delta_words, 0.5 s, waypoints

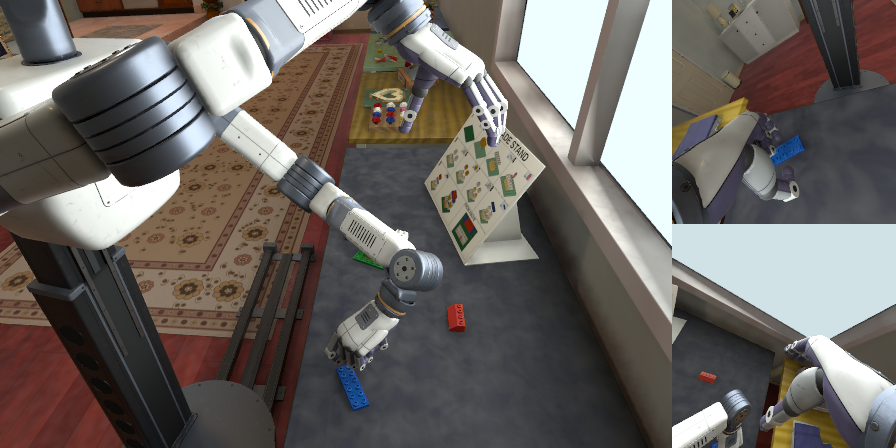R 139 244 572, 0 100 0, 95 0 -31, 96, tips 15 -12 123, 21 106 124, 4 106 125, -13 107 122, -28 104 102. L 4 691 551, -1 100 1, 93 0 37, 27, tips 16 -18 106, 16 -76 108, 6 -43 74, -10 -41 67, -22 -39 60. Base. Camera 734, -3 57 82, 100 6 0

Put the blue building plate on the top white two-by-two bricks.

R left 1 tipaway 0 L left 12 down 22 near 34 tipnear 1 cw 2 close 1t500500500i499500500m500500500r500500500l501500499 B500501500
